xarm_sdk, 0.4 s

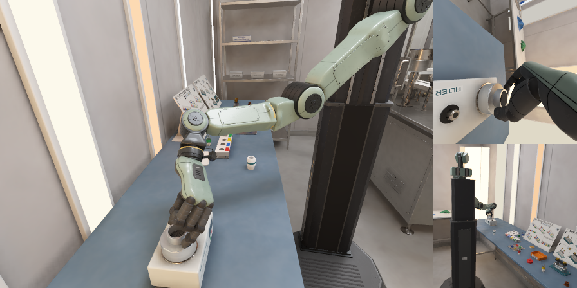R 594 -561 131, 40 -41 -82, 72 70 0, 36, tips 20 18 149, 20 94 150, 8 53 89, -14 49 80. Base. Camera 966 -377 532, -89 -21 -41, -21 98 -4
arm.set_servo_cartesian([593.7, -561.4, 130.6, -179.8, 35.1, 134.4])
arm.set_gripper_position(267)
arm.move_thumb(19.8, 17.9, 148.6)
arm.move_index(19.7, 93.8, 150.2)
arm.move_middle(8.2, 52.6, 89.4)
arm.move_ring(-13.7, 48.7, 79.7)
base.move(0.0, 0.0, 0.0)

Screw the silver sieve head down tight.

arm.set_servo_cartesian([593.3, -561.8, 130.4, -180.1, 34.7, 141.1])
arm.set_gripper_position(216)
arm.move_thumb(19.0, 20.9, 148.7)
arm.move_index(19.8, 89.2, 150.2)
arm.move_middle(8.2, 52.6, 89.0)
arm.move_ring(-13.7, 48.7, 79.8)
